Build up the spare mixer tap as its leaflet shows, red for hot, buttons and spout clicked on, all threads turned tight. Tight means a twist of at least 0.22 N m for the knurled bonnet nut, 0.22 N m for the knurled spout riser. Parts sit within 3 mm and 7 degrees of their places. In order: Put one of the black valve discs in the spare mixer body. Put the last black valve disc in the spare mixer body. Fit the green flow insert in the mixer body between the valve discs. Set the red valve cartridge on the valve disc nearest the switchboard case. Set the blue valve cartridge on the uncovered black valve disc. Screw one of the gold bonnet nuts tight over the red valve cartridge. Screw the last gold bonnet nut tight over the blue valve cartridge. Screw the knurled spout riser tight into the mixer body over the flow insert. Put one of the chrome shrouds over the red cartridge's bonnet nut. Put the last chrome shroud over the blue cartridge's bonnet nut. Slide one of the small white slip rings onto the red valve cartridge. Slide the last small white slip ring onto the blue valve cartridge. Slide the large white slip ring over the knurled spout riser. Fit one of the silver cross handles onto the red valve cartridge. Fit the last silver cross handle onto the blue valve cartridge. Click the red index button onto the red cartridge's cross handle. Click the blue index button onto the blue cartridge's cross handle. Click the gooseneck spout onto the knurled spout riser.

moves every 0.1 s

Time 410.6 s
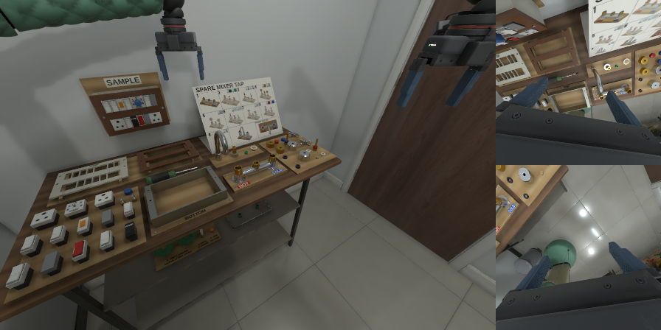C537 R603533354500600500600500503110e683509261 L446531418500600500600500503110e362495324 E498536

R499498499 L499499499
B500497503
B502490512
B503480523
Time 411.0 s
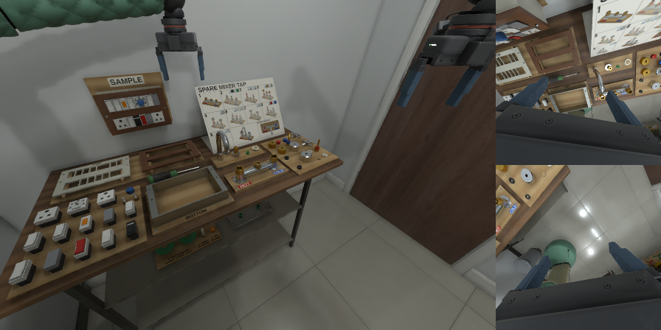C537 R603532354500600500600500503110e683509260 L446531418500600500600500503110e363495326 E498536

B505470534
B507461544
B509454553
B510449559
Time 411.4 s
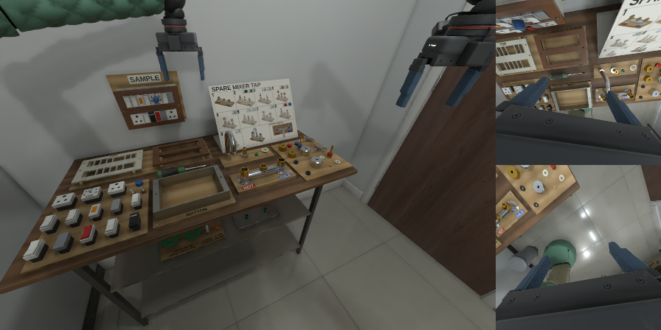C537 R603533354500600500600500503110e681509257 L446531418500600500600500503110e362495328 E498536

B511445563
B511445563
B511445564
B510448561
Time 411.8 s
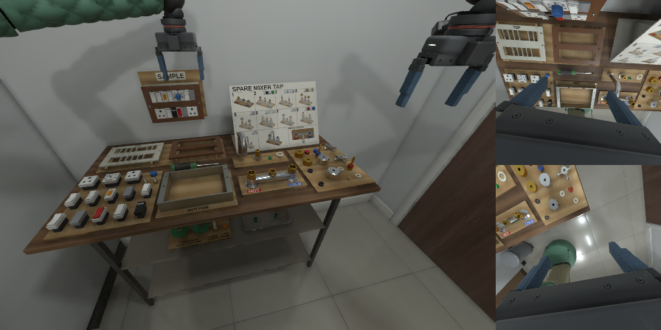C537 R603533354500600500600500503110e681509257 L446531418500600500600500503110e361495327 E498536

B508454554
B507460547
B506467538
R498498498 L498498498 B504476527
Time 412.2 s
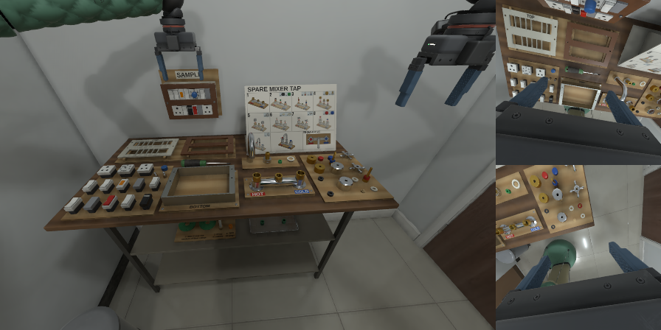C537 R602533354500600500600500503110e681509259 L445531418500600500600500503110e361495325 E498536

B502488514
hold
hold
hold
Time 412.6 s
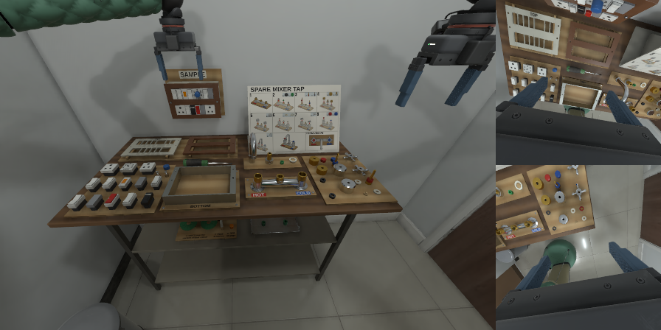C537 R602532354500600500600500503110e683509261 L445531418500600500600500503110e361495324 E498536

hold
hold
hold
hold
